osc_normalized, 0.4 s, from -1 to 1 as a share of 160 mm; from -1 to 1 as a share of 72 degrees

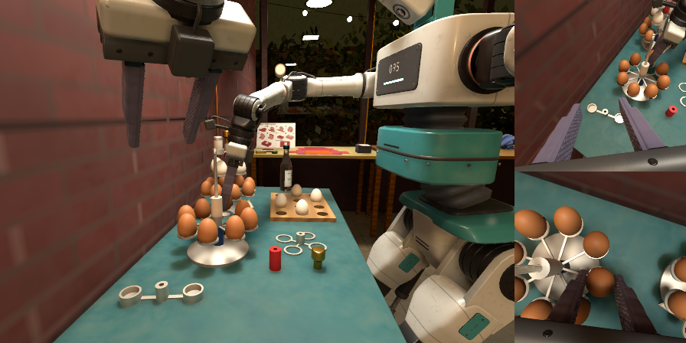R 579 -5 107, 26 1 -97, 4 -100 0, 43. L 608 347 316, 38 -60 -71, -84 -54 0, 59. Base. Camera 483 698 339, 1 -98 -21, -100 0 -1

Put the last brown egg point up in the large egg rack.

[-0.006, 0.002, -0.068, 0.000, 0.000, 0.000, 0.37, 0.000, 0.000, 0.000, 0.000, 0.000, 0.000, 0.07, 0.000, 0.000, 0.000]
